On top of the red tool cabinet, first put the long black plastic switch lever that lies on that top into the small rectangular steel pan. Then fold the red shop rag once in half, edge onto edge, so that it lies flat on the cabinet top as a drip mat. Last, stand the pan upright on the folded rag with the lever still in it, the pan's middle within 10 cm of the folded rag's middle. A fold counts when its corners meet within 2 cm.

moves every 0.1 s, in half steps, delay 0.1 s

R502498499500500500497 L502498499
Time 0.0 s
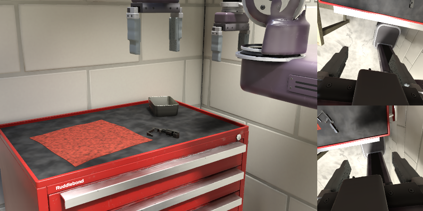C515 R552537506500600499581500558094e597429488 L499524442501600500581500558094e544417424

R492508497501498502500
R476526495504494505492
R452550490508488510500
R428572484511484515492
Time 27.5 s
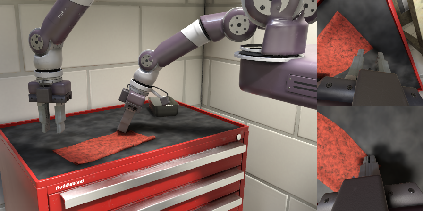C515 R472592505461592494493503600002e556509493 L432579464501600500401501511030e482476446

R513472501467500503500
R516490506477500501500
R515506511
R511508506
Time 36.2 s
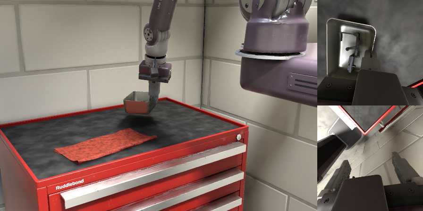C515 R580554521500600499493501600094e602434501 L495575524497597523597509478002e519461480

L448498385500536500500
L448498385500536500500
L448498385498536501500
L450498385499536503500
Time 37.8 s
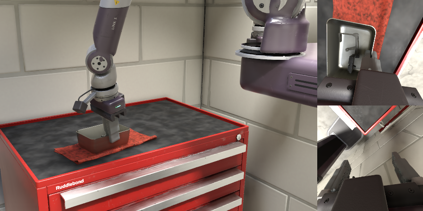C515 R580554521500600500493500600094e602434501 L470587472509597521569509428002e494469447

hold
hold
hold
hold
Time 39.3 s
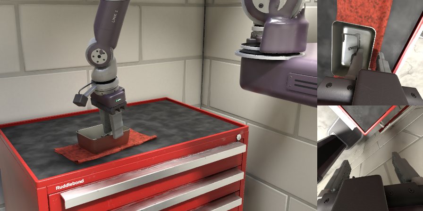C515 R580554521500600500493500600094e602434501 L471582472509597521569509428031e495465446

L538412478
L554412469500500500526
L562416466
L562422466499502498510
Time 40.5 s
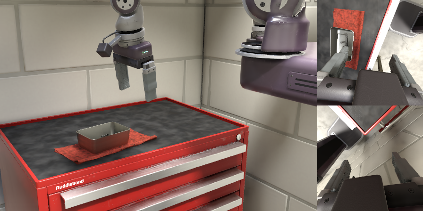C515 R580554521500600500493500600094e602434501 L488552462509597521569509428094e515436436

hold
hold
hold
hold
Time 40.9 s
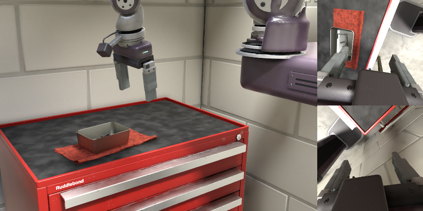C515 R580554521500600500493500600094e602434501 L488552462509597521569509428094e515436436

hold
hold
hold
hold
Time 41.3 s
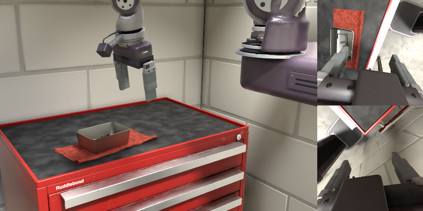C515 R580554521500600500493500600094e602434501 L488552462509597521569509428094e515436436

done
